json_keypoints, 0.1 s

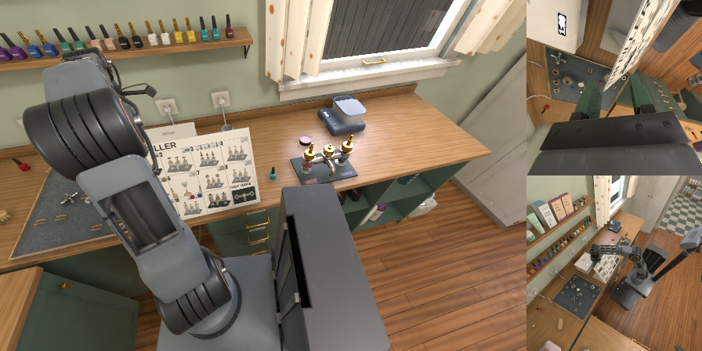R 285 -431 326, 0 0 -100, -68 73 0, 46. Base. Head -95 52. Camera -67 91 739, -5 -61 -79, -100 9 0
{"arm": {"points": [285.2, -431.3, 446.1, 307.3, -455.2, 326.0, 262.2, -406.6, 326.3]}, "base": [0.0, 0.0, 0.000], "head": [-1.657, 0.906]}

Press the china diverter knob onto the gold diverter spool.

{"arm": {"points": [285.3, -431.4, 446.1, 307.4, -455.3, 325.9, 262.3, -406.7, 326.3]}, "base": [53.0, -0.1, -0.004], "head": [-1.654, 0.907]}
